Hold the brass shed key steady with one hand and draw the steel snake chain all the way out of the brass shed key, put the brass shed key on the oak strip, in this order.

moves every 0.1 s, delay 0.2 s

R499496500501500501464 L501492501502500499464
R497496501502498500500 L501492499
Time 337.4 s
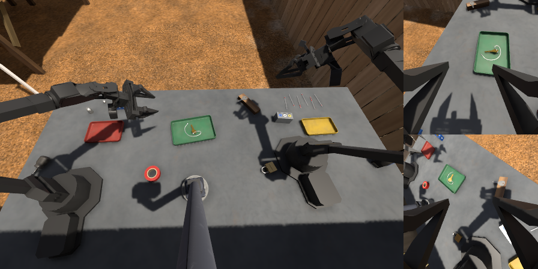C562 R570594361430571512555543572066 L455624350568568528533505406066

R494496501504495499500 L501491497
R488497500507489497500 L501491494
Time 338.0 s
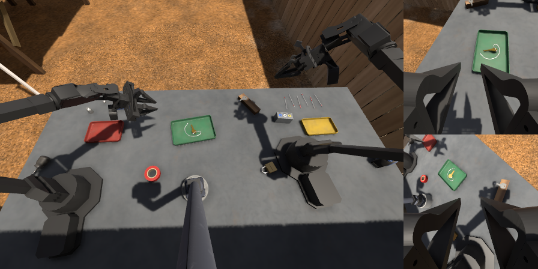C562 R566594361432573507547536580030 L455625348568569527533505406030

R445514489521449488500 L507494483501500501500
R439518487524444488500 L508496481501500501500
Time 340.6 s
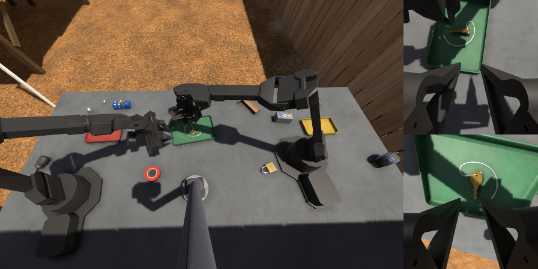C562 R490651343501600501407501463030 L468646327553583519533501406030

R499511499495503504500
R499517498494504505500
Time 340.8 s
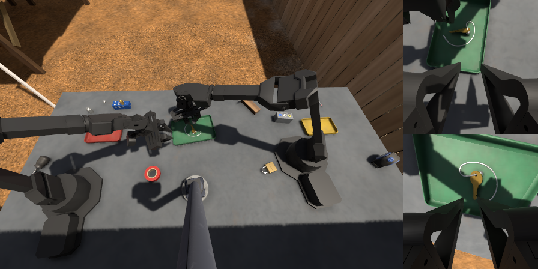C562 R490651343501600500407501463021 L468646327553583519533501406030

R499520498494503505500
R499521498496503505500
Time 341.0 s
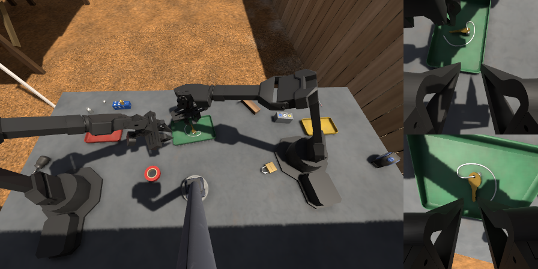C562 R490653343499600498406498465021 L468646327553583519533501406030

R499518499
R500514500
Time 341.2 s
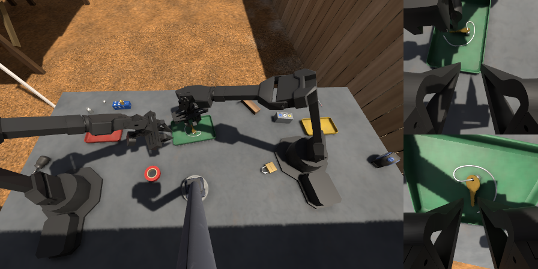C562 R489656342496600494406494467021 L468646327553583519533501406030

R500508500
hold
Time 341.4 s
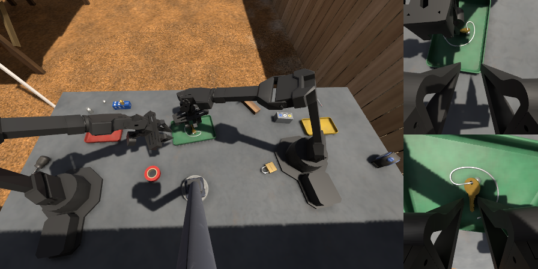C562 R489659342494600493406493468021 L468646327553583519533501406030

hold
R501504501499500500480
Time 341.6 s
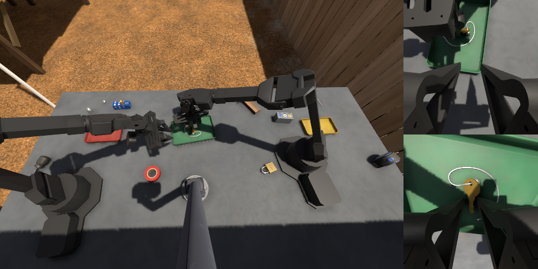C562 R489660342494600493406492468020 L468646327553583519533501406030

hold
R501504501
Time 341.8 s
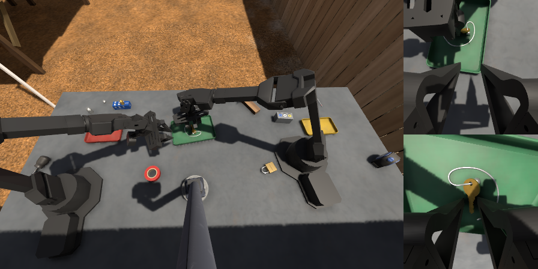C562 R489660342494600493406492468020 L468646327553583519533501406030

hold
hold
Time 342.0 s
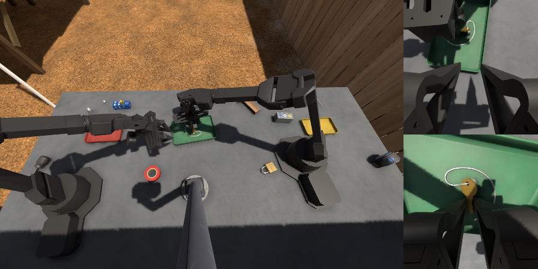C562 R489660342493599493406491468007 L468646327553583519533501406030

hold
hold
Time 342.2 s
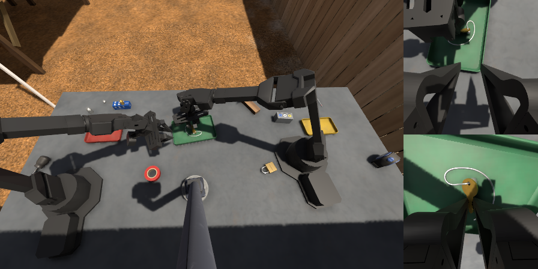C562 R489660342493599493406491468006 L468646327553583519533501406030

hold
R500497500501501501500
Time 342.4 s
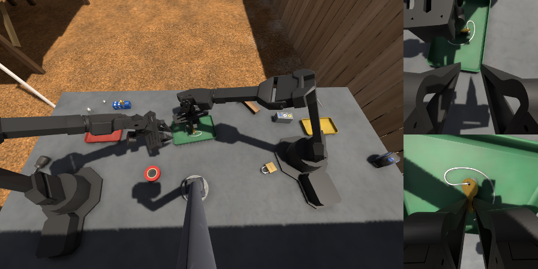C562 R489660342493599493406491468006 L468646327553583519533501406030

R499489500502501503500
R498483500506504507500
R498478501511506511500
R499476502516510518500
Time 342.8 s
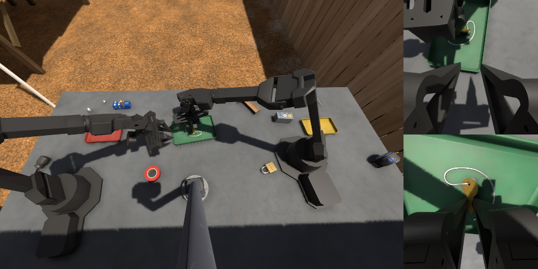C562 R489660342493599493406491468006 L468646327553583519533501406030

R501474502519512524500
R503472502519513531500 L508495504501500499500
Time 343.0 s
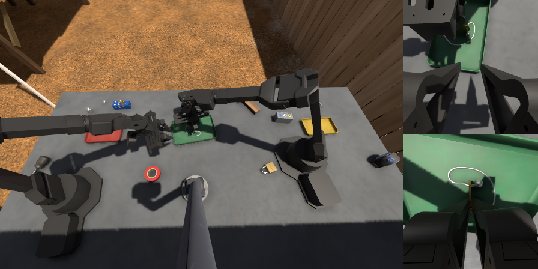C562 R489659342490599497405490471001 L468646327553583519533501406030

R504472500516512537500 L513495505500500499500
R505472500509510540500 L520496508
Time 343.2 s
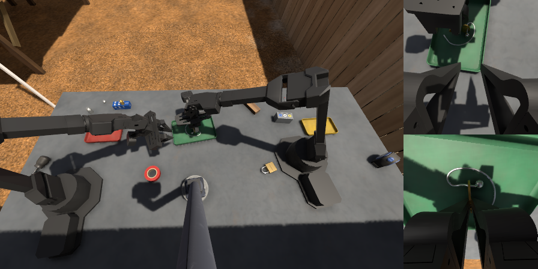C562 R490659342482598507404484477001 L468646327553583519533501406030

R505473500503507540500 L524498509500499498500
R504475499498504533500 L523498509500499498500
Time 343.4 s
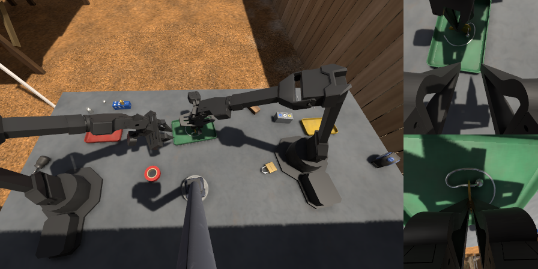C562 R491658343468593519406471483001 L469646327553583519533501406030

R503477500497502524500 L519498507
R501479502497501518500 L515496506
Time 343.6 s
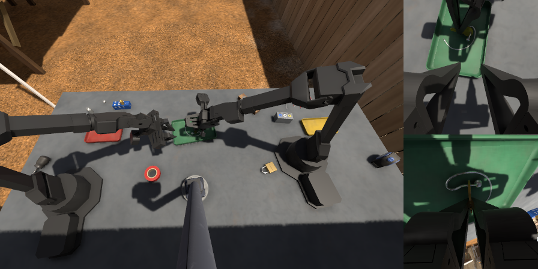C562 R492657343452584523412454487001 L472646328553583519533500406030

R500480502497501515500 L513496505
R499481500496500513500 L512495505
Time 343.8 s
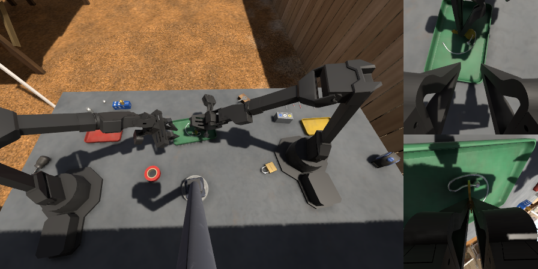C562 R493656342441578522419442489001 L475647329553583519534500406030

R499481498495500512500 L512495505500499498500
R499480500496500512500 L511495504
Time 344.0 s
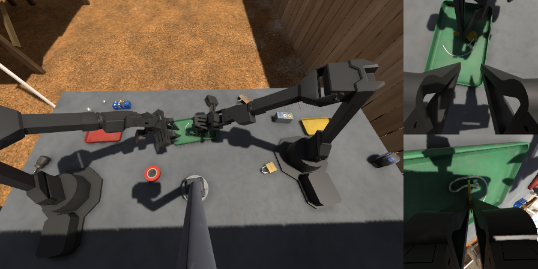C562 R494656343437575521423437491001 L476647330553583519534500406030

R499480501496499512500 L511496504
R500481501496499513500 L513496505
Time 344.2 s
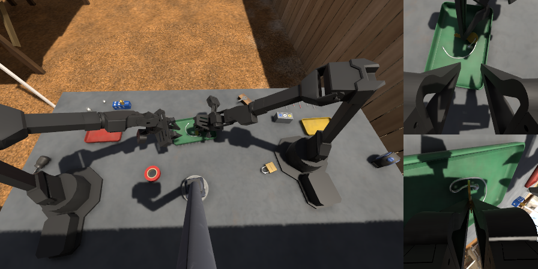C562 R494656342434572520425434494001 L477648331553583519534500406030

R502486500490500516500 L518498507500499499500
R504490499485500517500 L522500509
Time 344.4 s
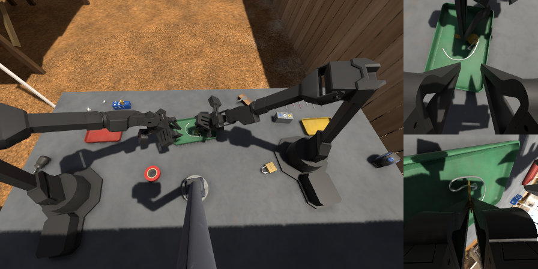C562 R494656342431570517428430496001 L478648331553582519535499406030

R505491499485500516500 L521503508499498500500
R504494499488499512500 L517503507
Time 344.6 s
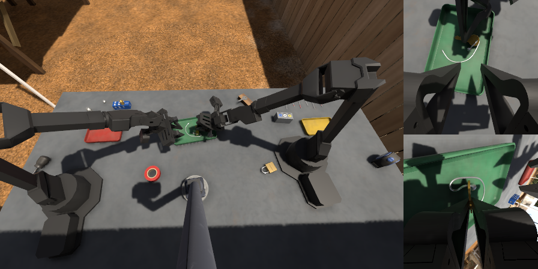C562 R495656342427567515432426499001 L480648332553582519535499406030

R503497499
R502499500496499503500 L508497503
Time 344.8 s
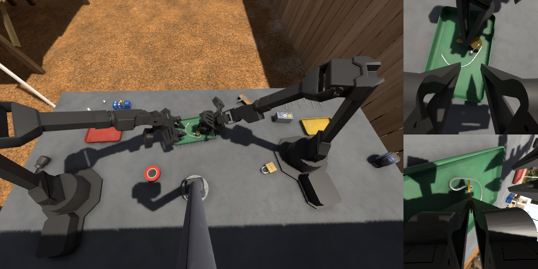C562 R495654342421561509440421507001 L483649333553583519536498407030

hold
R501499500
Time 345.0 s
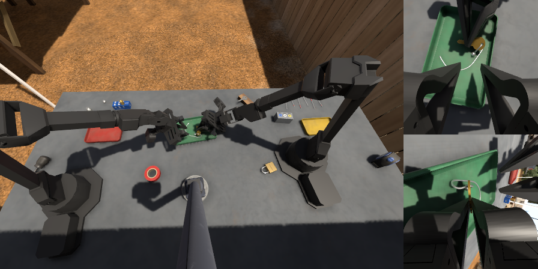C562 R496654341418557506444418510001 L484651334552583519537498407030

hold
hold
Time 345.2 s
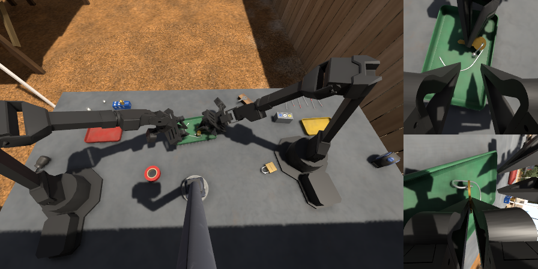C562 R496654341418557505444418511001 L484651334552583519537498407030

hold
hold
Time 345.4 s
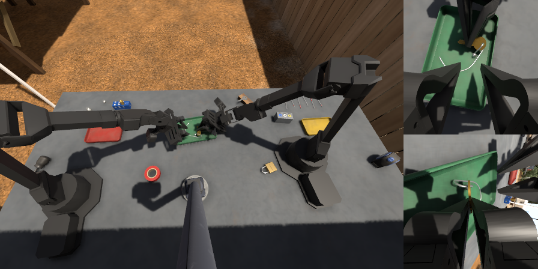C562 R496654341418557505444418511001 L484651334552583519537498407030

hold
hold
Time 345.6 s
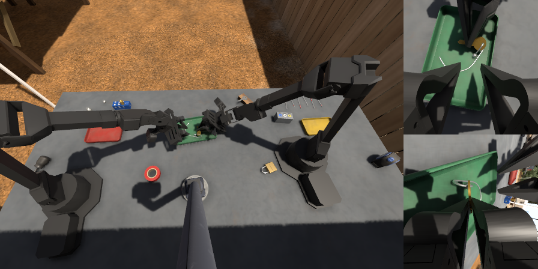C562 R496654341418557504444418511001 L485651334552583519537498407030

hold
hold
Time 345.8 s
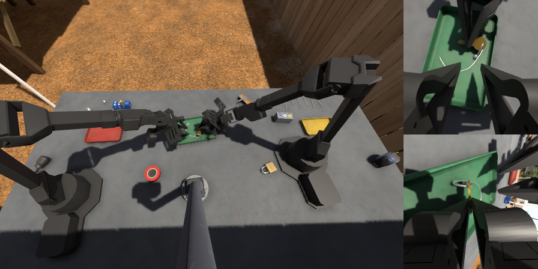C562 R496654341418557504444418511001 L485651334552583519537498407030

R501492501501500502500 L507496500501500498490
R503486502502500503500 L511499500
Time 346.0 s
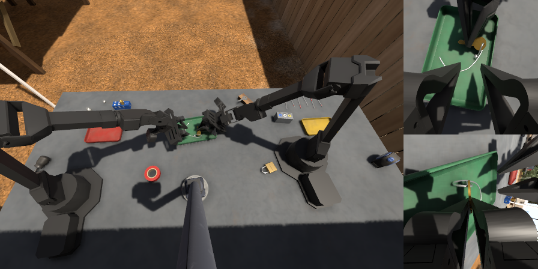C562 R496654341418557504444418511001 L485651334552583519537498407030

R504484502 L517503500
R503482502502500504500 L523507502
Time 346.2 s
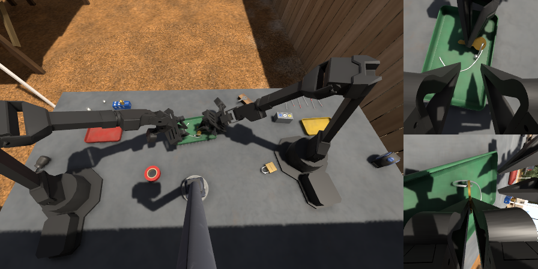C562 R496654341418557504444418511001 L485651334552583519537498407027

R501481501 L526511503502501498500
L526514504
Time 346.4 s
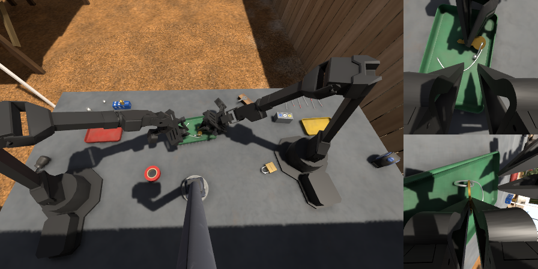C562 R497655341418558504443419511001 L486652333552584519537498407020

L522513505
L517509505502500497500
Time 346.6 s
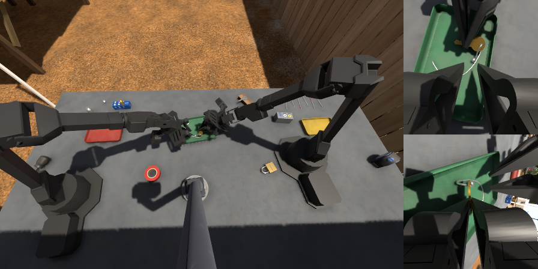C562 R498654341418557505443418511001 L489655333552584519537498407020

L512503504
hold
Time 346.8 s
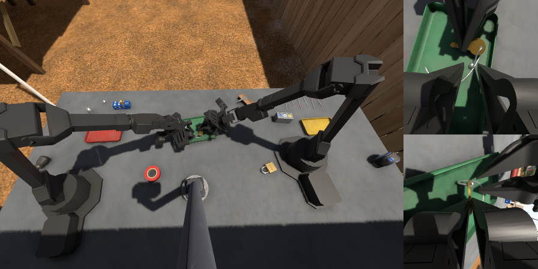C562 R498654341418557504443418511001 L492658334552583519536498407020

hold
hold
